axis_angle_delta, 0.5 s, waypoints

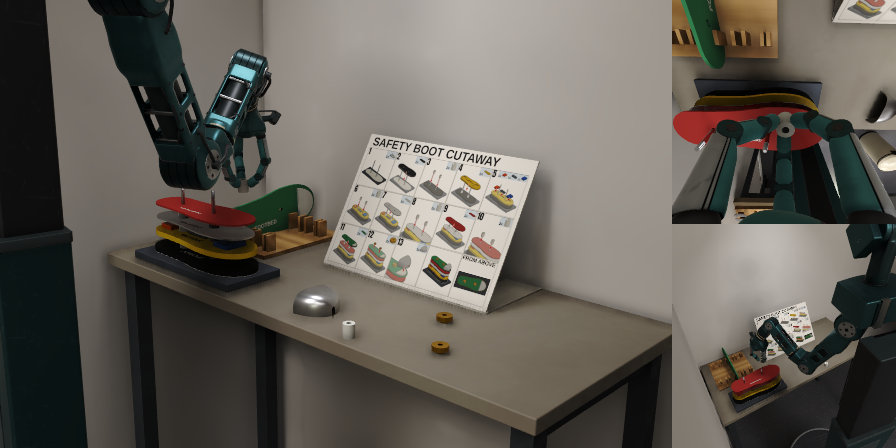R 409 284 253, -2 -1 -100, -28 -96 1, 16, tips 0 -14 152, 15 9 152, -14 8 152. Base. Camera -418 -1321 662, 53 80 -27, 84 -55 0

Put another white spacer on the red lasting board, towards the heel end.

position: -8.2 11.8 3.8; rotation: 0.03 -0.04 1.00 21.6; gripper: 0.1; thumb: 0.0 1.0 -0.5; index: -1.3 -0.8 -0.7; middle: 1.2 -0.5 -0.6
base: 0.0 0.0 0.0
